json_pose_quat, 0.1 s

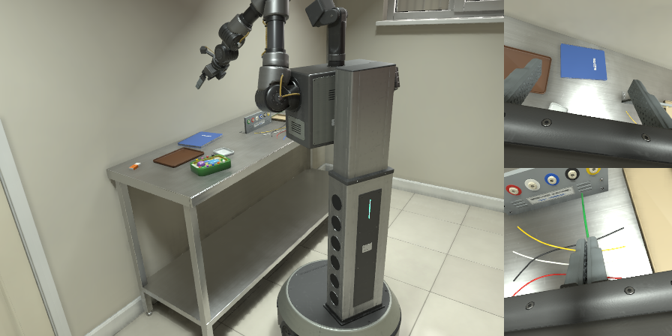R 644 -124 944, 66 36 -66, 48 -88 0, 2. L 491 363 1198, 77 19 -61, 40 -89 22, 110. Base. Camera -1147 873 1485, 85 -36 -39, -41 -91 -6
{"right": {"position": [0.644, -0.124, 0.944], "rotation": [0.102, -0.883, -0.224, -0.400], "gripper": 0.002}, "left": {"position": [0.491, 0.363, 1.198], "rotation": [0.010, 0.867, 0.233, 0.441], "gripper": 0.110}, "base": [0.000, 0.000, 0.000]}

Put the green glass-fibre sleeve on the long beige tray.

{"right": {"position": [0.672, -0.173, 0.946], "rotation": [0.102, -0.882, -0.223, -0.401], "gripper": 0.000}}
